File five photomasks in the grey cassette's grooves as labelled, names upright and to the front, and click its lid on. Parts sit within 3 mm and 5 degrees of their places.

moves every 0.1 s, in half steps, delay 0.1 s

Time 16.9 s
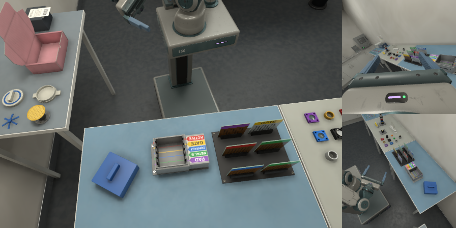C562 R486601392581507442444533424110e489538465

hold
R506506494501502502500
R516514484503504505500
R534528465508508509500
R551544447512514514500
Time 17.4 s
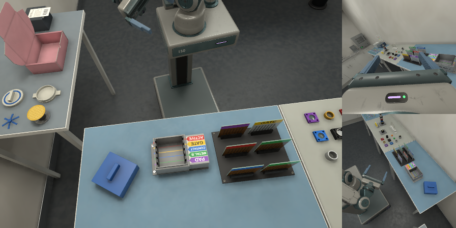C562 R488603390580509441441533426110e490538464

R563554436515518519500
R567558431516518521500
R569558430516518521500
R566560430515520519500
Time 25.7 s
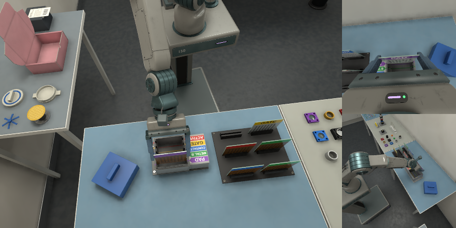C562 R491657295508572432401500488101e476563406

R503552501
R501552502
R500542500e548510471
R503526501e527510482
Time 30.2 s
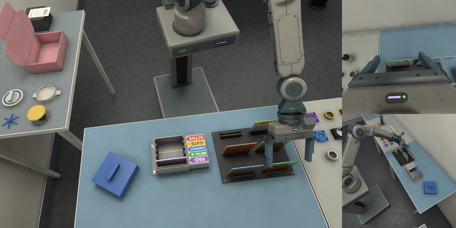C562 R582662292509568427401500489110e557572404

hold
R498500501
R498502501
R498510501499500498500
R497520499
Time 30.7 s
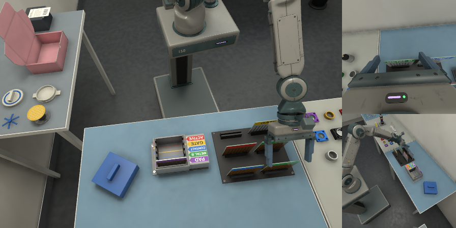C562 R582662292509568427401501489110e557572404

R498532501
R500536500
R500532500
R500526500
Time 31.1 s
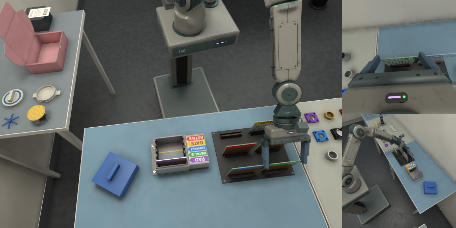C562 R582669292509568427401501489110e562576403

R500514500
hold
hold
R500500500499500498478
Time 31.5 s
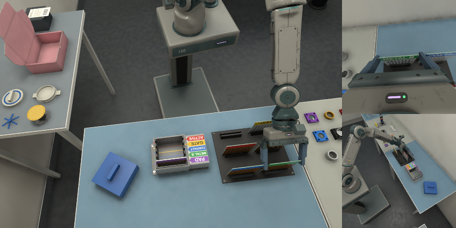C562 R582672292509568427401501489110e564579403

R500500500
hold
hold
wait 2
R498482501
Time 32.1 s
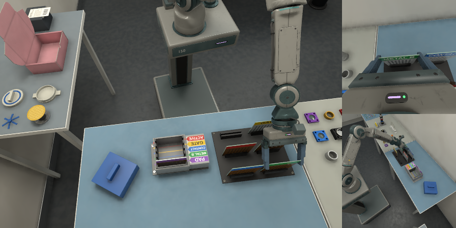C562 R582672292509567427401502489101e565579404

R498460501
R500428500
R500404500
R496388501502500499500
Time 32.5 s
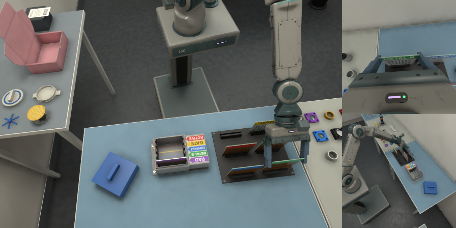C562 R582664292509567427401502489101e559574404

R487386502
R461400502e428448519
R434420505e433452523
R408450510e432458521
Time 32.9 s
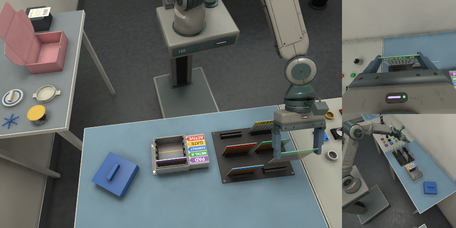C562 R578641292509568427401502489101e543561407

R391474510e432464517
R387492510e432472514
R387498510e431478512
R385502511e430482510
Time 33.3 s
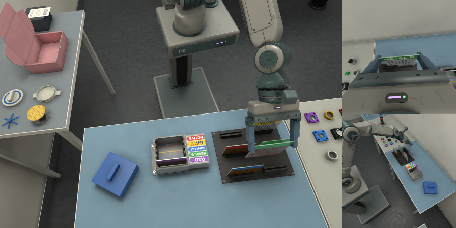C562 R560634294510567427401502489101e529553411

R385502511e425486509
R387500510e418488511
R385500511e414492511
R387500510e410496512
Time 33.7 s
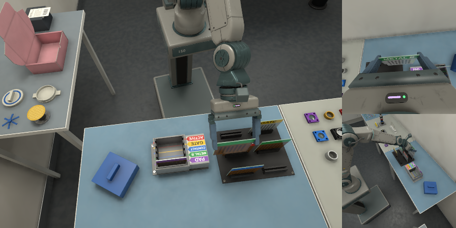C562 R533634296509567427401502489101e513550413

R387504510e407502511
R391510510e411508511
R398516510e416514510
R409526508498500501500e427518505
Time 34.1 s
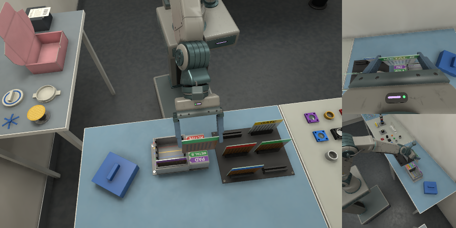C562 R513635298509567427401501489101e495550416

R421538507
R441554505
R460562505
R481556503
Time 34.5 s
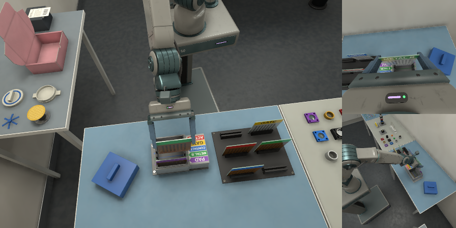C562 R493643300509567426401501489101e482554415

R493542500
R500524500
R500510500
hold
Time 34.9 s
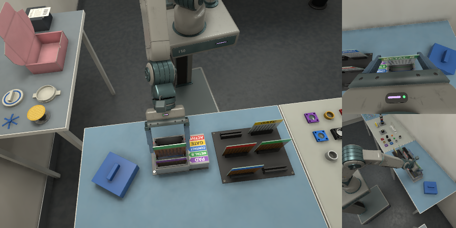C562 R491652300509567426401501489101e483557411

hold
hold
R500508500
R498518501
R500526500
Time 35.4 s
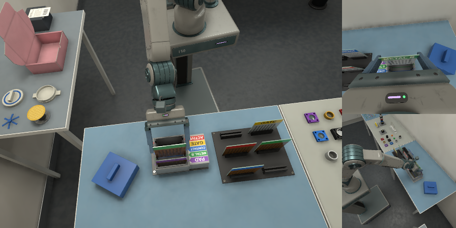C562 R491653300509567426401501489101e483557410

R500528500
R500536500
R500546500
R500554500
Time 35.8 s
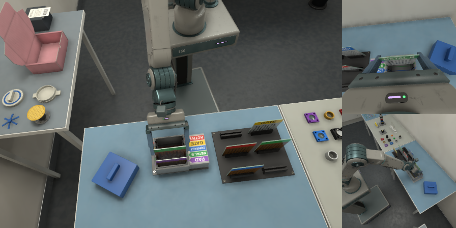C562 R490659300509567426401501489101e485559406

R501554502
R501540502
R501526502
R500512500
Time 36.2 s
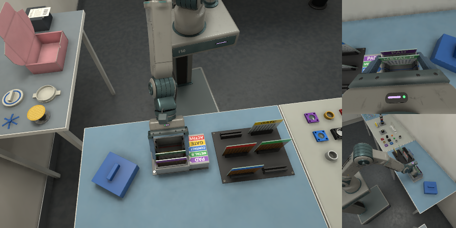C562 R490670300509567426401501489101e489563400

R500506500
hold
hold
R500502500503500501510
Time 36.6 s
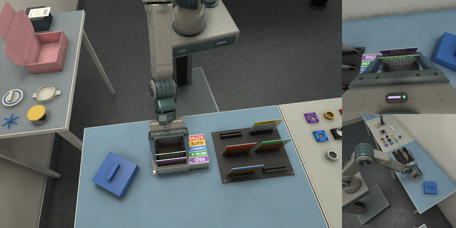C562 R490671300509567426401501489101e489564399

hold
R500502500500500500500
hold
hold
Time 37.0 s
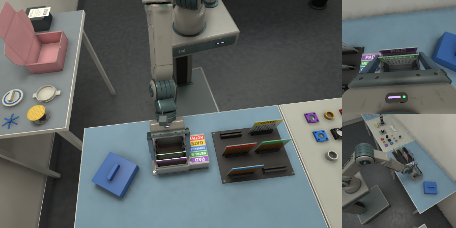C562 R490671300509567426401501489110e489564399

hold
hold
hold
hold
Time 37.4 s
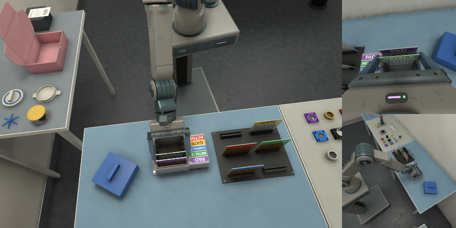C562 R491671300509567426401501489110e489564399

hold
R500496500
R500482500
R502466499
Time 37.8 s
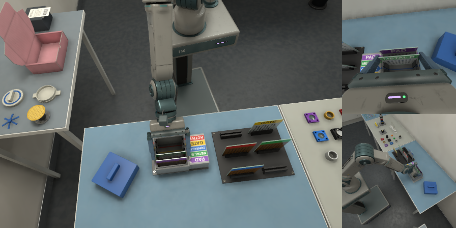C562 R491671300509567426401501489110e489564399

R519446497
R539438493
R570450487
R596466482e584484497
